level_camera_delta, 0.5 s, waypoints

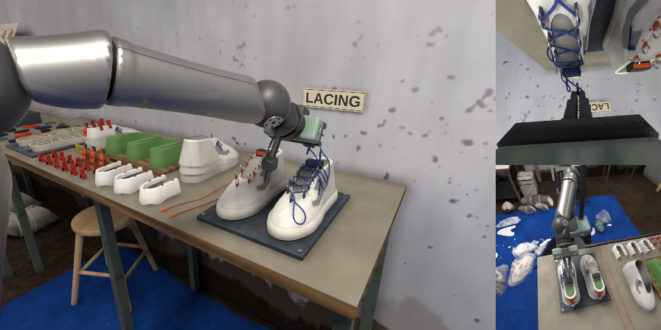R 139 195 649, 48 50 72, -83 0 56, 3. Base. Camera 374, 0 36 93, 100 0 0

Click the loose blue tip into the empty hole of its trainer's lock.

R517522528500500500497 B500500500
